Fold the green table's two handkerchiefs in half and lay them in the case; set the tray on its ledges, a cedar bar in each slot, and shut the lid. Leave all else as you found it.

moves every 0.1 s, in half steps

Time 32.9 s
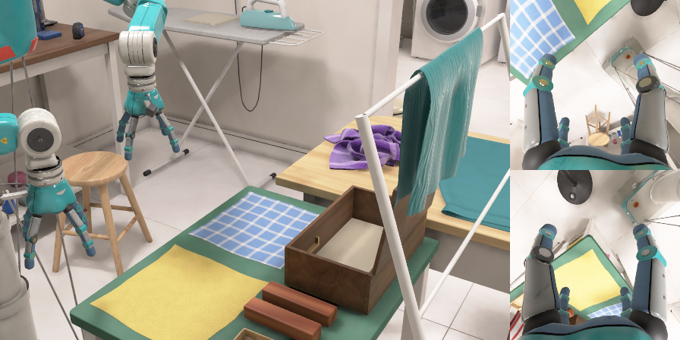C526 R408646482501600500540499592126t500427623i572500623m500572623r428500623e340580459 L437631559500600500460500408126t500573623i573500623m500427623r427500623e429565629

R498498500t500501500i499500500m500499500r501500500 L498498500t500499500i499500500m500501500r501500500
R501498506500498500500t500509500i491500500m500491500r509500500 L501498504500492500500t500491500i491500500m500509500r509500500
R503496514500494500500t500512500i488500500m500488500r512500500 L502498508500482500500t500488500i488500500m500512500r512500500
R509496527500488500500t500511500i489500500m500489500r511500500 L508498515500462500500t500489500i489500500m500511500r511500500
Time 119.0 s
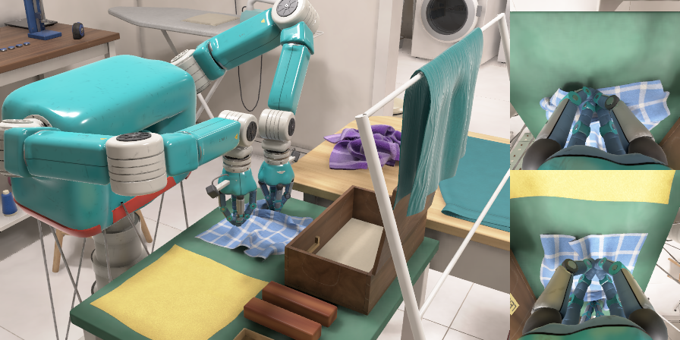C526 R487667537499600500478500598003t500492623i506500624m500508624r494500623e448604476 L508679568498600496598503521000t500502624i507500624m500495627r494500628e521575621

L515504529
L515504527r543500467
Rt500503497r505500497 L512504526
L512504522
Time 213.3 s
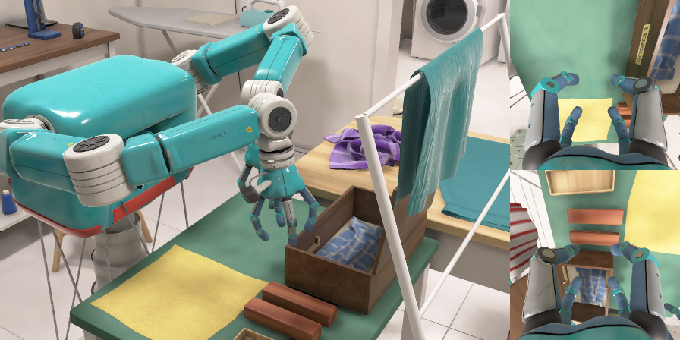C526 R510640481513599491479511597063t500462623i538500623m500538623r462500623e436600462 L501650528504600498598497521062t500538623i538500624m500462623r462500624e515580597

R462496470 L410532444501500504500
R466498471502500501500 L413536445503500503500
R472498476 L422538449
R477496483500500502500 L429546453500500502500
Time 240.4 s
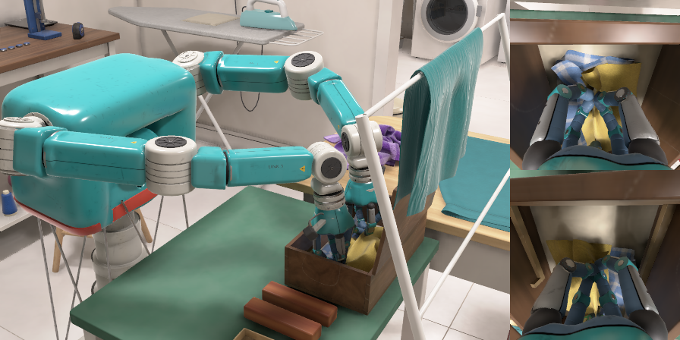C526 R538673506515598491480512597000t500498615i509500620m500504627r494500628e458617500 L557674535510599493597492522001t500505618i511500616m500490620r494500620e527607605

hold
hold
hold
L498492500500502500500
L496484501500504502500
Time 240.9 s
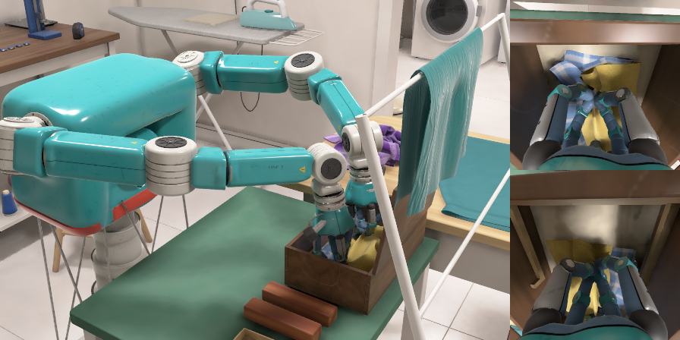C526 R539674506516598490480513597000t500498615i509500620m500504627r494500628e458617500 L557674535510599493597492521001t500505618i511500616m500491620r494500620e527607604

L494474499503508503500
L494466499505512505500
L491462496505516505500
L489460497503516503500
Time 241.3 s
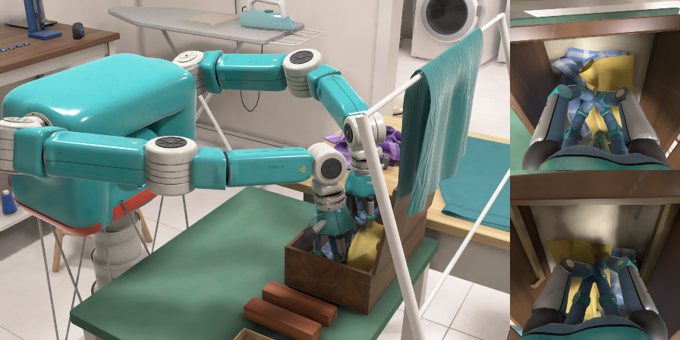C526 R539674506516598490480513597000t500498615i509500620m500504627r494500628e458617500 L556668534506600496599495512001t500505618i511500616m500491620r494500620e526605603

L487460497503514503500
L489464497503514503500
Rt500515488 L493472496503512503500
L496480499
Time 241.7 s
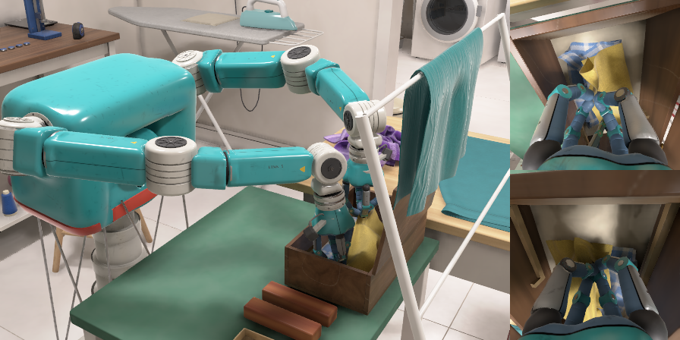C526 R539673506516598490480513597000t500498615i509500620m500504627r494500628e458617500 L554661533503600497600497503001t500505618i511500616m500491620r494500620e525602601

L496488501500502500500r536500463
L499492502500502500500
Lm500536465
Rr553500442
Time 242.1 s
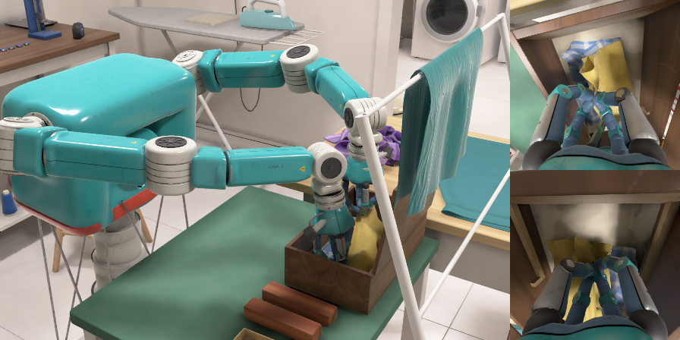C526 R539673506516598491479513597000t500498615i509500620m500504627r494500628e458617500 L554660533502600497600498500001t500505618i511500616m500491620r494500620e524601601

hold
L499498504500498500500
L499504506
L498510509502498501500
L497518513503496503500
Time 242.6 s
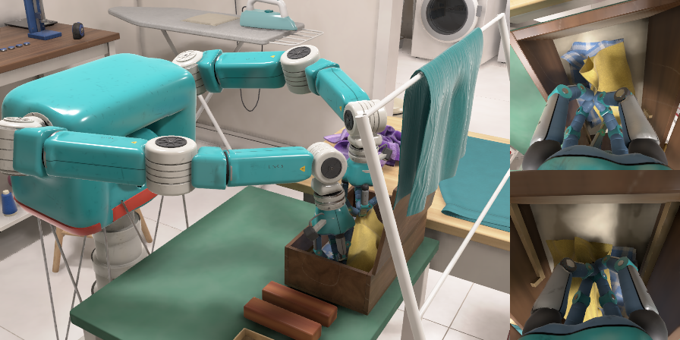C526 R539673506516598491479513597000t500498615i509500620m500504627r494500628e458617500 L553662534501600498600499501001t500505618i511500616m500491620r494500620e525602601

L499522513503496503500
L506520509502500500500
L513516501500506498500
L517514496498512499500
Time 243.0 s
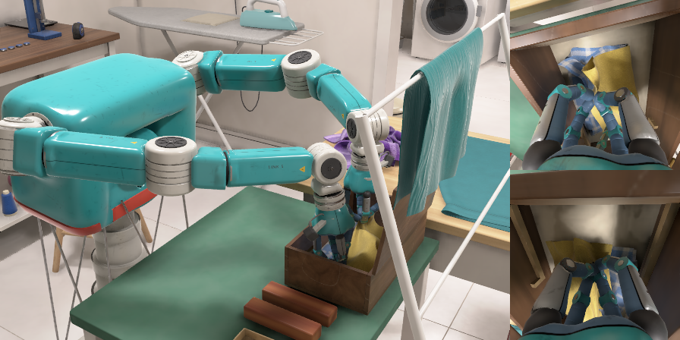C526 R539674506516598490480513597000t500498615i509500620m500504627r494500628e458617500 L555666535501600499600499500000t500505618i511500616m500491620r494500620e525605601

L521514493497514497500
L519514493497512497500
L515514494498510499500
L515516494498508499500
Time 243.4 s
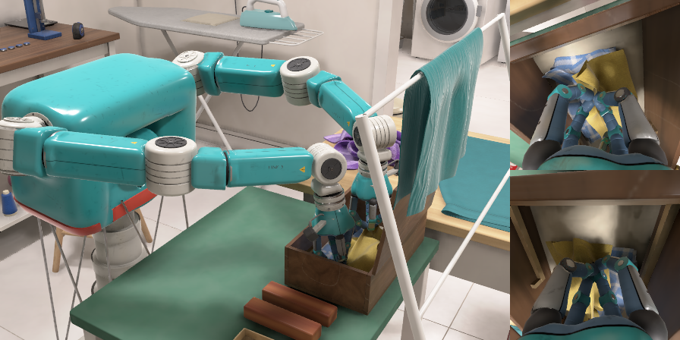C526 R539674505516598490480513597000t500498615i509500620m500504627r494500628e458617500 L559670533502600497600497491000t500505618i511500616m500491620r494500620e524608598

L513516495498508499500
L509512496500506498500
L505506497500504498500
L501502498
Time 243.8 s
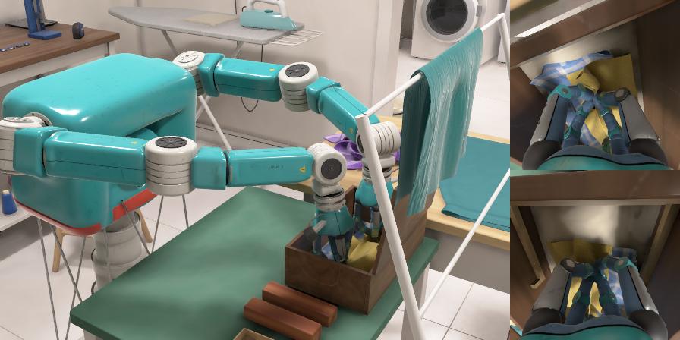C526 R539674505516598490480513597000t500498615i509500620m500504627r494500628e458617500 L561673532503600496599496487000t500505618i511500616m500491620r494500620e523611596

hold
hold
hold
R498498500 L499500502500496500500
R498500500 L497502503500490500500
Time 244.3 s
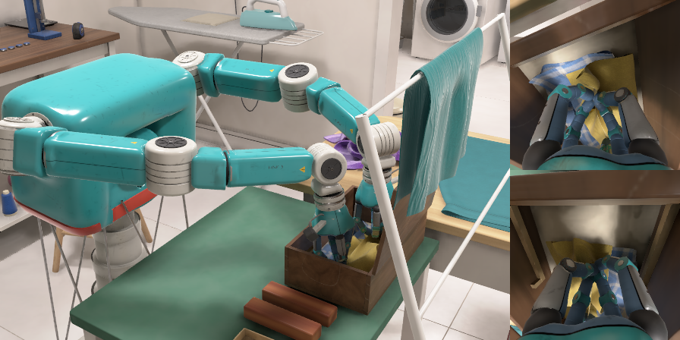C526 R539674505516598490480513597000t500498615i509500620m500504627r494500628e458617500 L562673532503600496599496487000t500505618i511500616m500491620r494500620e523611595

R498502500 L496506501500480500500
R498502500 L496506501500474502500
R500502500 L496508501502470501500
R500502500 L495506503502470501500
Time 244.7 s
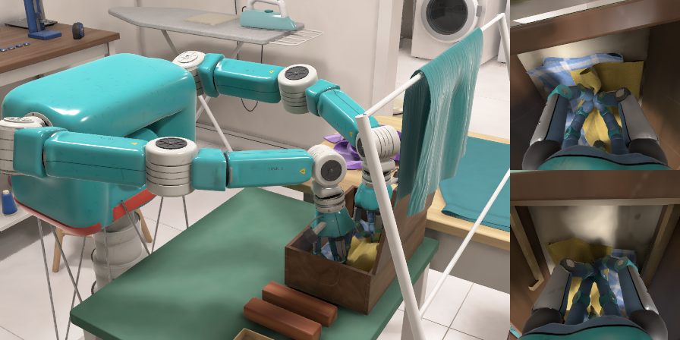C526 R539675505516598490480513597000t500498615i509500620m500504627r494500628e458617500 L561675532503600498600497506000t500505618i511500616m500491620r494500620e522612594

L495502503500474502500
L497500503500480502500i475500480
R498498500 L498500500500488500500
R498500500 L498498500500496500500t500479482
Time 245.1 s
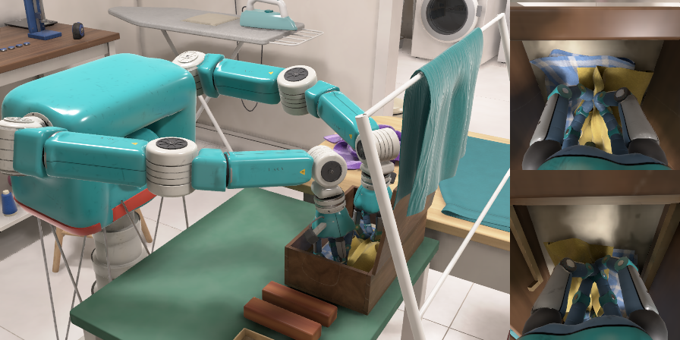C526 R539675505516598490480513597000t500498615i509500620m500504627r494500628e458618500 L560676532502600499598498521001t500505618i511500616m500491620r494500620e522613594

L500498500
hold
L498500500
hold
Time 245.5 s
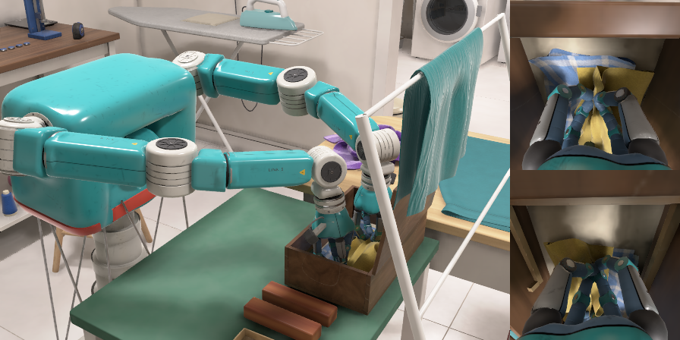C526 R539675505516598490480513597000t500498615i509500620m500504627r494500628e458618500 L560677532502600499598499521001t500505618i511500616m500491620r494500620e522613594

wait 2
Rt500514489i469500470m500451447r551500446 Lt500480483i476500481m500535467r534500465
R498500500t500501498i482500485m500465470r537500469 Lt500494494i488500493m500520484r519500484
R498502500t500478506i510500500m500489488r513500487 L498500500t500518504i512500504m500491500r489500500
Rt500470508i528500504m500517497r485500496 Lt500529505i526500507m500473503r470500503
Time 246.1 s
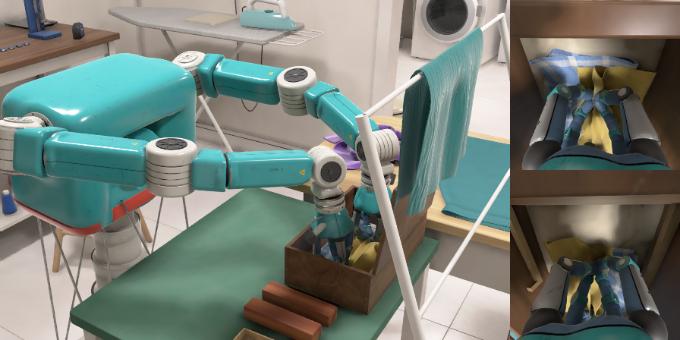C526 R539675506516598490480513597002t500490617i512500619m500505626r494500626e458618500 L560677532502600499598499521010t500512619i514500618m500488619r491500619e522613594

Rt500463508i532500504m500537497r464500496 Lt500532505i529500506m500469503r466500503
R500498500t500478503i525500503m500541493r461500494 L500496500i520500504m500476503r473500503
Rt500490501i516500502m500539493r475500499 Lt500514501i511500501m500487501r482500501
Rt500499500i511500501m500528492r491500499 Lt500508500i504500500
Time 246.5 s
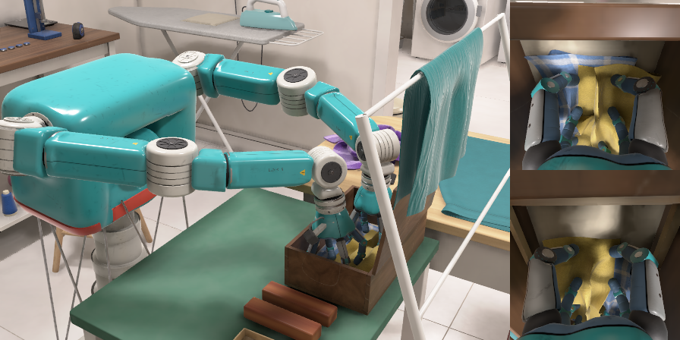C526 R539675505516598490480513597068t500461623i535500622m500543619r461500622e458618501 L561677532502600499598499521063t500539623i538500623m500463623r461500623e522613594

Ri509500501m500505500r500500501 Lt500503500i501500500r499500500
R498500500i509500501m500493505r502500501 Lt500499500i495500499m500503500r504500500
R498500499m500488506 L499500502t500486498i481500496m500518496r520500496
R497502497500500498500 L501500504t500474492i466500486m500534486r535500487
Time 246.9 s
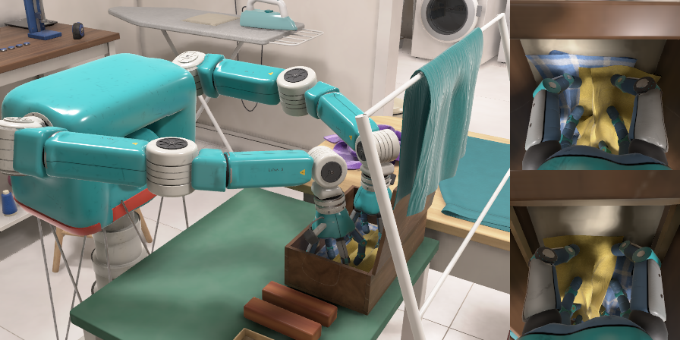C526 R539675505516598490480513597066t500462623i539500622m500542622r462500623e458618501 L560677532502600499598499521050t500534622i529500621m500471621r469500622e522613594

R497502495 L501500506t500470488i463500481m500538480r538500481
R498502490497500497500i506500502m500496501 L501500504t500482494i478500491m500522491r522500491
R498502490 L503498503t500497502i498500503m500502503r502500503
R498502490i504500502m500497500 L503500505t500505506i503500506m500497506r496500506
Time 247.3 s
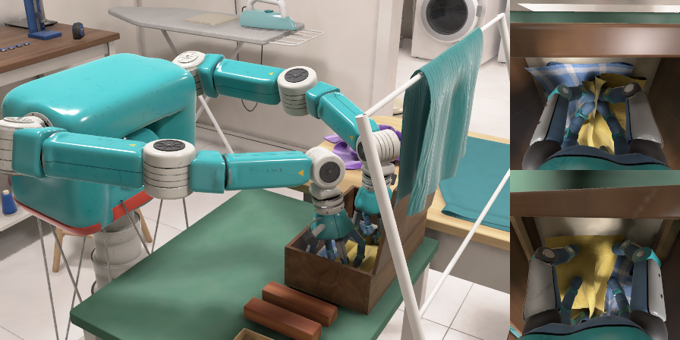C526 R538675504517598489480515597062t500462623i540500623m500538623r462500623e458617498 L561677533502600499598499521009t500513617i510500616m500491615r490500616e522614595

R498502492500500498500 L501500506i504500505m500496505r495500505
R498502492499500496500m500498500 L501502506t500504503i504500504m500496504r495500504
R498502490i504500501m500499500 L503502505t500503503i504500503m500496503r496500503
R498502492499498496500i503500501m500501500 Lt500504503i504500503m500496503r496500503
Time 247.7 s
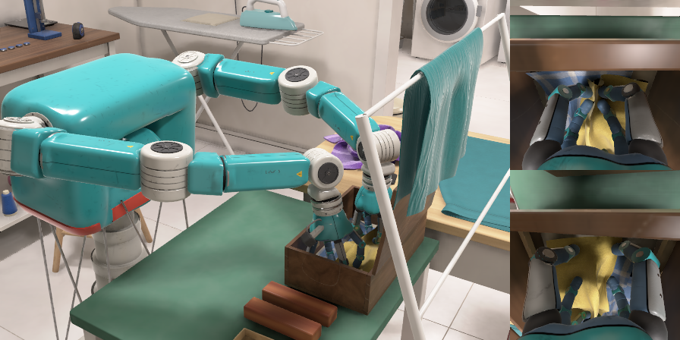C526 R538675502519598488480515597061t500462623i539500623m500537623r462500623e457617495 L562678534502600498598498521015t500515619i514500620m500487620r486500620e523614596

R499500494 L503502505
Lr496500502
R500502498 Li502500501r496500502
Ri502500501 Lt500504503m500498502
Li503500501m500497502r496500502
hold
Ri502500501 Li501500501m500498501
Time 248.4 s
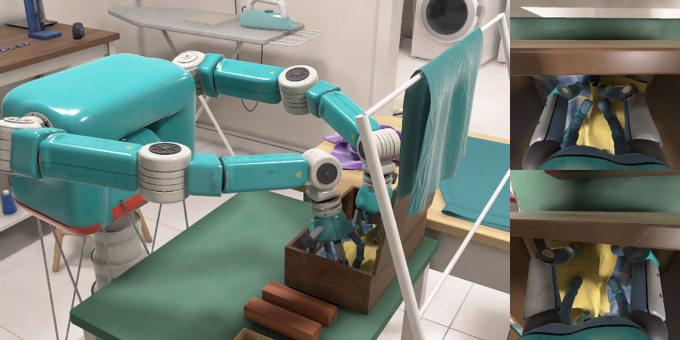C526 R538675502519597488480516597062t500462623i539500624m500538623r462500623e456617494 L562677534502600498598498521017t500515621i516500622m500485621r484500621e523613596

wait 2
Ri501500501 Lt500504502
L499504504t500506502i503500501m500496502r495500502
Ri501500500 Lt500512502i510500501m500489502r489500502
L499502504t500518502i517500501m500481502r483500502
Lt500518502i518500501m500480501r482500501
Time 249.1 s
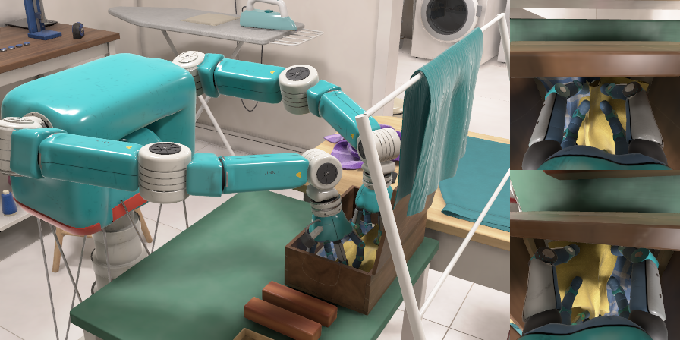C526 R538675501519597488480516597062t500462623i538500623m500538623r462500623e456617494 L562677535502600498598498521029t500523622i522500622m500480622r478500622e523613596

L499504504t500516502i517500501m500481501r483500501
L497504505t500512501i514500501m500484501r486500501
Lt500510500i512500500m500486500r489500500
L497504503t500506500i510500500
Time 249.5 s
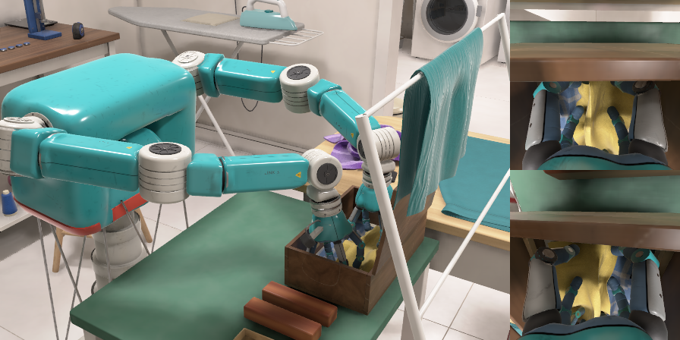C526 R538675501519597488480516597062t500462623i538500623m500538623r462500623e456617494 L562677535502600498598498521057t500537623i534500623m500466622r463500623e524613597

L497502503t500501500i501500500m500498500r500500499
L497502503t500485497i481500496m500519496r520500496
Ri501500501 Lt500472491i464500486m500537486r538500486
Lt500463483i454500472m500547472r547500473
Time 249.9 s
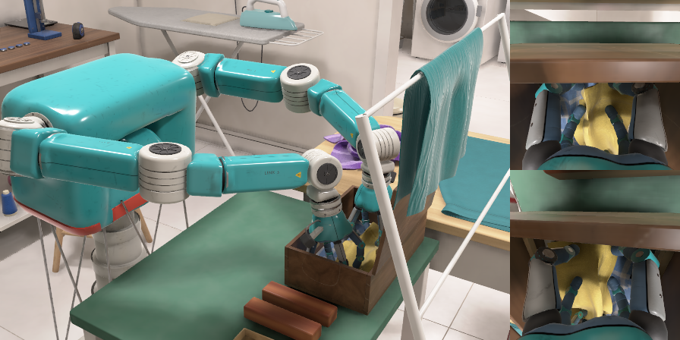C526 R538675501519597488480516597062t500462623i538500623m500538623r462500623e456617494 L561678536502600499598499521037t500528620i522500619m500477619r475500619e524613598

Lt500475489i469500482m500532482r532500482
Lt500491498i488500497m500512497r511500498
Lt500498502i496500502m500505502r503500503
Ri501500500 Lt500500503i499500504m500501503r500500504
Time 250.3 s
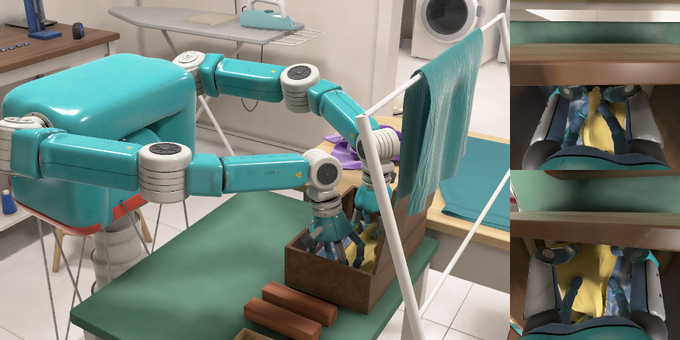C526 R538675501519597488480516597062t500462623i538500623m500538623r462500623e456617494 L561678536502600499598499521010t500514618i508500616m500491616r490500616e524613598

Lt500501502i501500503m500500502r498500503
Lt500502502i503500503m500498502r496500503
Lt500502502i503500503m500497503r496500503
Lt500503502i504500503m500496503r495500503
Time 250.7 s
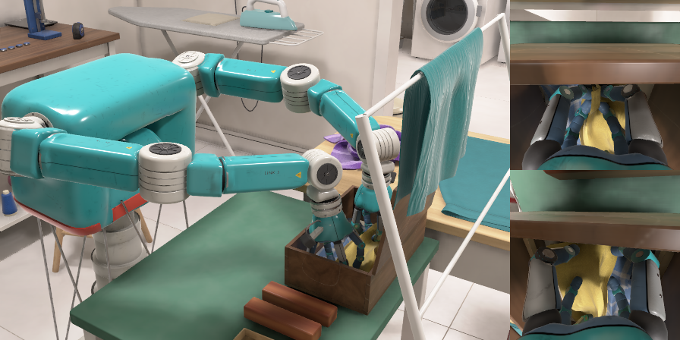C526 R538675501519597488480516597062t500462623i538500623m500538623r462500623e456617493 L561677536502600499598499521013t500516620i511500619m500489619r488500619e524613598

Li504500502m500496503
Lr497500502
Lt500502502i502500501r497500502
Ri500500501 Li502500501m500498501
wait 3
R500498500 L500498500
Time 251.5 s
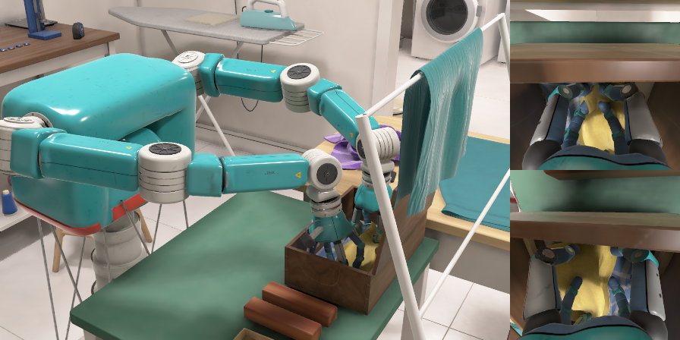C526 R538675501519597488480516597062t500462623i537500623m500538623r462500623e456617493 L561677536502600498598498521018t500517622i516500622m500485622r483500622e524613598

R500494500 L500494500
R500484500 L498486500m500499501
R499474502i501500500 L497476503
R497462505 L495462503
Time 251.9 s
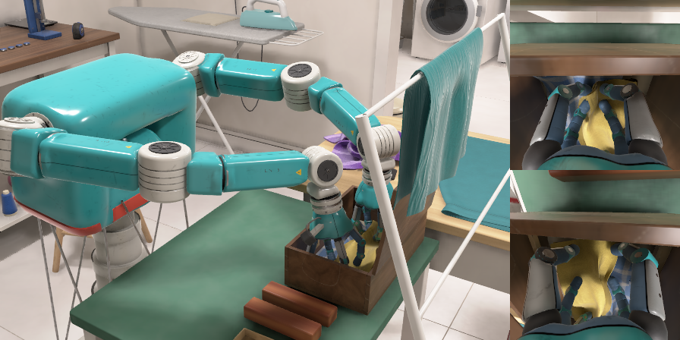C526 R538672501520597488480516597062t500462623i538500624m500538623r462500623e456616493 L561675536502600499598498521021t500519623i516500622m500484623r482500622e524611598

R495454505i500500499 L493454504t500508501i511500501m500490501r491500501
R493448504 L493448504500500498500t500516500i519500501m500481500r483500501
R495464503 L495464503t500516500i518500501m500482500r483500501
L496484501498500499500
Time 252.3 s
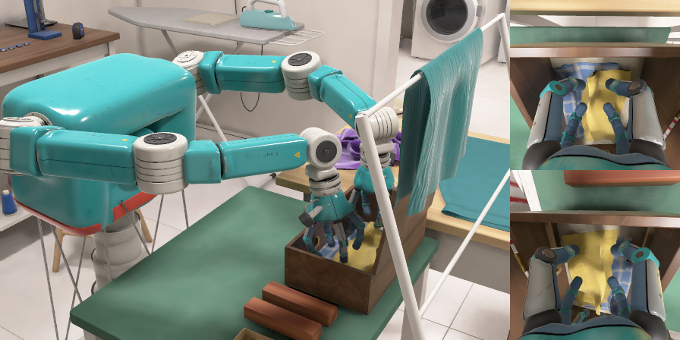C526 R537664502520597488480516597062t500462623i538500623m500538623r462500623e456611491 L560666536503600498598498521042t500529623i527500623m500473623r473500623e525606600

Lt500504500
hold
hold
R496488501 L497488503497500497500
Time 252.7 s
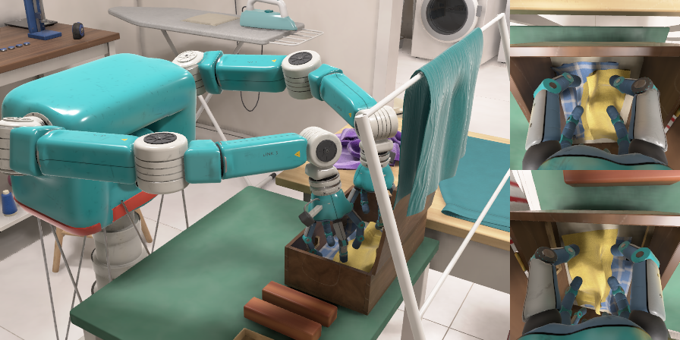C526 R537663502520597488480516597062t500462623i538500623m500538623r462500623e456611491 L560666536503600497598498521057t500536623i535500623m500465623r464500624e525605601

R494478501 L495476505497500495500
R492462500500500498500 L494458510493500489500
R490452500 L490448511490500486500
R488446501 L488440511488500484500
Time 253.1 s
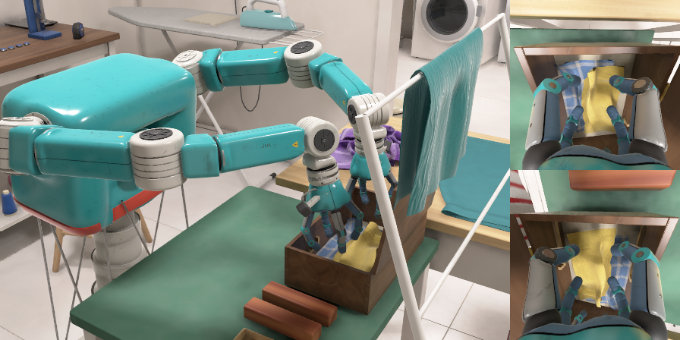C526 R536658502520597488480516597062t500462623i538500623m500538623r462500623e455607489 L560660537509599493597492521058t500536623i535500623m500465623r464500624e527599608

R488448501498500499500 L490442511488500484500
R489458498 L492454508491500488500
R494472501 L493472506494500493500
R496486501 L497486503497500497500
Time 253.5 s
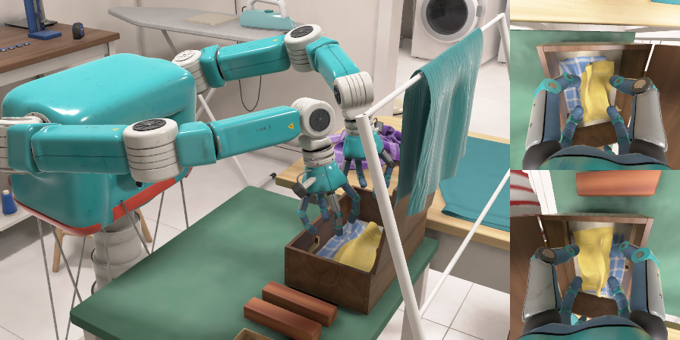C526 R534648502521597487480517596062t500462623i538500623m500538623r462500623e454603487 L558649539519597486596484522058t500536623i535500623m500465623r464500624e528593616

hold
L498496500
hold
L498500500t500496500i495500500m500504500r505500500
L499512496503500505500t500495500i494500500m500505500r506500500
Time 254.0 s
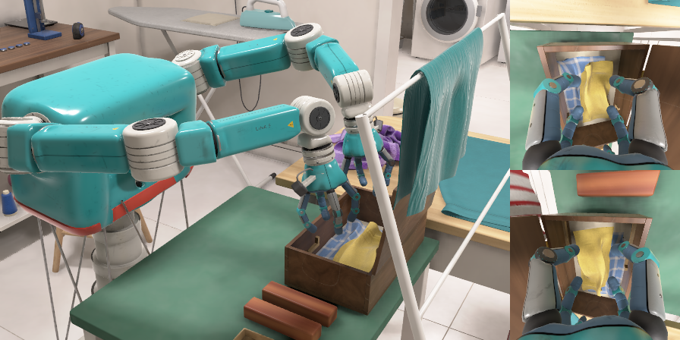C526 R534648502521597487480517596062t500462623i538500623m500538623r462500623e453603487 L558648539520597485596484522057t500536623i535500623m500465623r464500624e528592616

L498526492505500513500t500495500
L499544488509500520500t500495500i494500500m500505500r506500500
L500556484510502524500t500495500i495500500m500505500r505500500
L499556488507502521500t500496500m500505500
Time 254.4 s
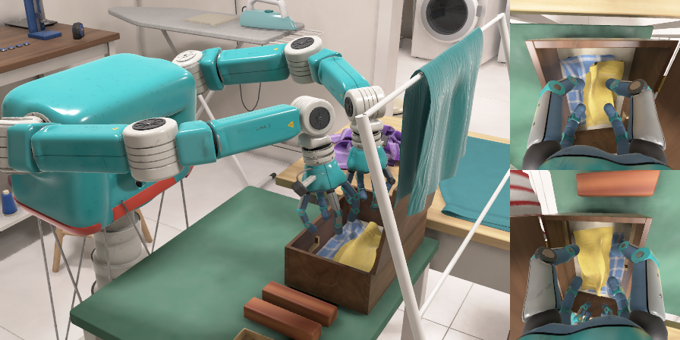C526 R534648502521597487480517596062t500462623i538500623m500538623r462500623e453603487 L558658536506599491598496521044t500528623i528500624m500471623r472500624e527600608

L501550494504500516500t500492497i487500495m500512496r513500495
L501544498500500510500t500499500i499500500m500502500r501500500
L501540498499500506500
L503532497499500504500
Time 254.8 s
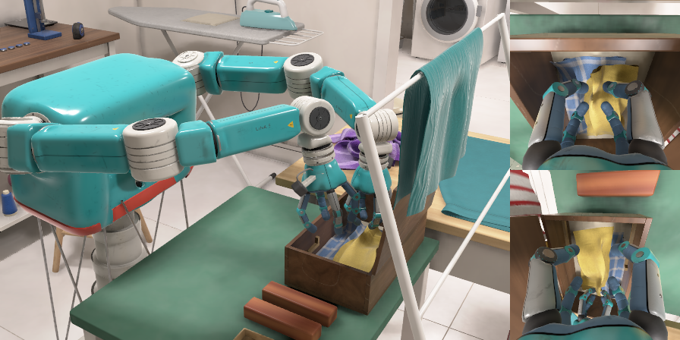C526 R534648502521597487480517596062t500462623i538500623m500538623r462500623e453603487 L558669535497600493598505521035t500525623i523500623m500476622r477500623e526608603

L505526495501500504500
L508518492500500502500r499500500
L512512491
L513508493
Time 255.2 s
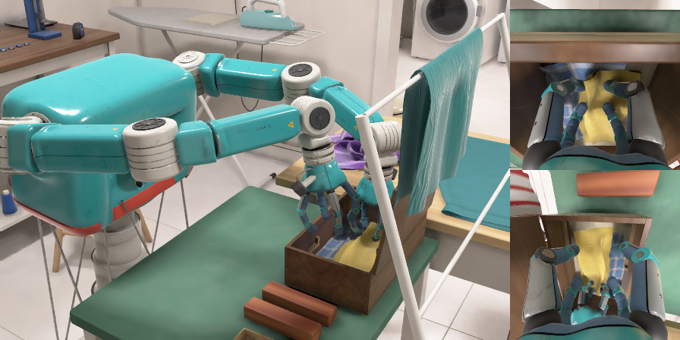C526 R534648502521597487480517596062t500462623i538500623m500538623r462500623e453603487 L560674534495600493598506521037t500526623i525500623m500475623r474500623e524612598

L509508494
L507506496
L505502497
hold
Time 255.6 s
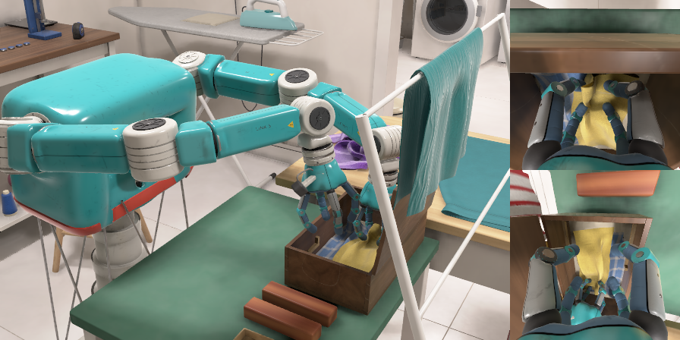C526 R534648502521597487480517596062t500462623i538500623m500538623r462500623e453603487 L562676532495600493598506521038t500526623i525500623m500475623r474500623e522614594

L500498500
hold
hold
hold
L498500500501500498500
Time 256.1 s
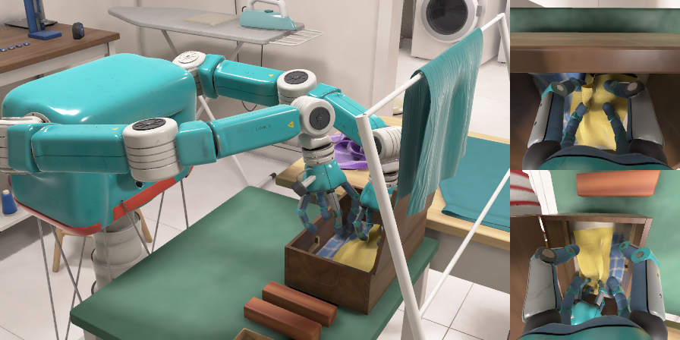C526 R534648502521597487480517596062t500462623i538500623m500538623r462500623e453603487 L562676532495600493598506521038t500526623i525500623m500475623r474500623e522615593

L498504500505500495500
L496508501507500494500
L496508501509500496500
L498508500507500496500
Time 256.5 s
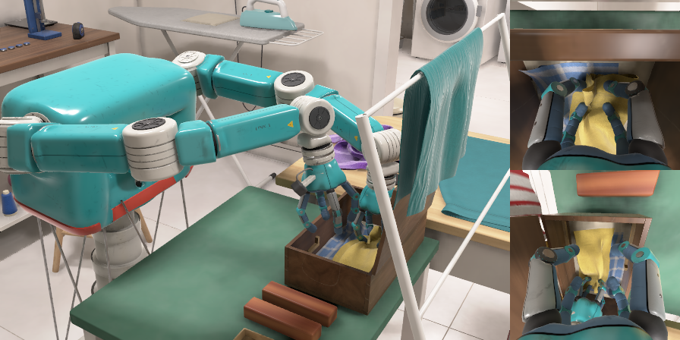C526 R534648502521597487480517596062t500462623i538500623m500538623r462500623e453603487 L562677532499600498598501521037t500526623i525500623m500475623r474500623e520615591

L498506500
Li501500500
L499504502m500499501
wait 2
Lt500504501i504500500m500495501r496500500
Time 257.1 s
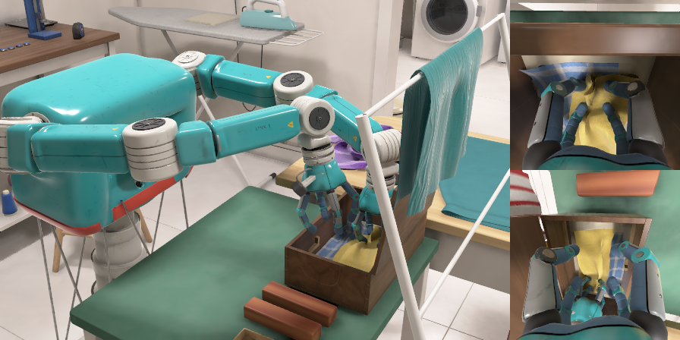C526 R534648502521597487480517596062t500462623i538500623m500538623r462500623e453603487 L562677532500600499598500521037t500526623i526500623m500475623r474500623e520615591

Lt500514501i512500500m500485501r486500500
L499506502t500525500i519500500m500474499r475500499
Lt500527499i518500500m500472499r474500499
L499506504t500523498i516500499m500475498r479500498
